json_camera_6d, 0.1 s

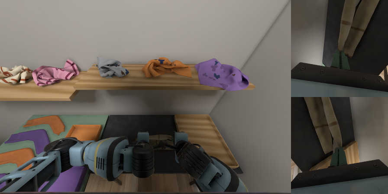R 148 219 505, 0 12 99, 2 -99 12, 1. L -11 222 512, -2 12 99, 0 99 -12, 4. Base. Head 0 42. Camera 621, 0 -74 -67
{"right": {"position": [0.148, 0.219, 0.505], "rotation": [-1.000, -0.016, 0.007, 0.017, -0.992, 0.123], "gripper": 0.001}, "left": {"position": [-0.011, 0.222, 0.512], "rotation": [1.000, 0.005, 0.017, -0.003, 0.993, -0.121], "gripper": 0.004}, "base": [0.000, 0.000, 0.000], "head": [0.001, 0.733]}

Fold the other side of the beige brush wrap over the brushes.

{"right": {"position": [0.148, 0.227, 0.502], "rotation": [-1.000, -0.017, 0.007, 0.017, -0.994, 0.106], "gripper": 0.003}, "left": {"position": [-0.011, 0.229, 0.509], "rotation": [1.000, 0.005, 0.018, -0.003, 0.995, -0.103], "gripper": 0.006}, "base": [0.000, 0.000, 0.000], "head": [0.001, 0.733]}
